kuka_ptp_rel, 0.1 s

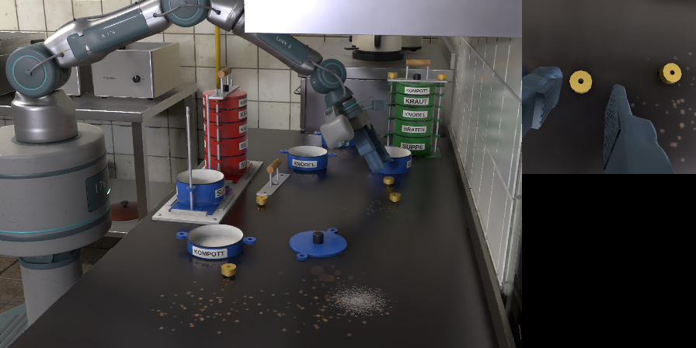R joints -4 62 62 -26 28 -138, 872 13 56, 52 -16 -84, -32 -95 -1, 45. Torso joints 19. Base. Camera 770 -1426 505, -12 94 -32, 99 13 0

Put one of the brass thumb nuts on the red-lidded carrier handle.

PTP_REL {A1 0.12, A2 1.49, A3 -2.89, A4 1.78, A5 1.16, A6 -2.90}
